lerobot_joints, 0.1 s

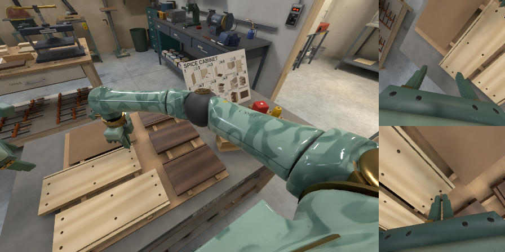R joints 83 0 -84 53 110 -105 26, 559 -6 945, -1 -1 -100, 86 -52 0, 6. L joints 90 50 -80 104 101 -100 18, 549 251 1063, 38 0 -93, -85 -41 -34, 70. Torso joints 364. Base. Head -30 45. Camera 128 -41 1403, 61 -35 -71, -50 -87 0
{"right_j1.pos": 82.9, "right_j2.pos": 0.2, "right_j3.pos": -84.4, "right_j4.pos": 52.5, "right_j5.pos": 109.7, "right_j6.pos": -105.2, "right_j7.pos": 26.5, "right_grip.pos": 5, "left_j1.pos": 89.6, "left_j2.pos": 50.5, "left_j3.pos": -79.7, "left_j4.pos": 104.4, "left_j5.pos": 100.6, "left_j6.pos": -99.9, "left_j7.pos": 18.4, "left_grip.pos": 64, "t1.pos": 364.0, "forward.pos": 0.0, "left.pos": 0.0, "turn_left.pos": 0.0, "pan.pos": -30.1, "tilt.pos": 45.0}

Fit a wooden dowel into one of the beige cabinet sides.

{"right_j1.pos": 82.8, "right_j2.pos": 0.2, "right_j3.pos": -84.4, "right_j4.pos": 52.5, "right_j5.pos": 109.6, "right_j6.pos": -105.1, "right_j7.pos": 26.4, "right_grip.pos": 0, "left_j1.pos": 89.6, "left_j2.pos": 50.5, "left_j3.pos": -79.7, "left_j4.pos": 104.4, "left_j5.pos": 100.6, "left_j6.pos": -99.9, "left_j7.pos": 18.4, "left_grip.pos": 64, "t1.pos": 364.0, "forward.pos": 0.1, "left.pos": 0.1, "turn_left.pos": 0.0, "pan.pos": -29.9, "tilt.pos": 45.0}
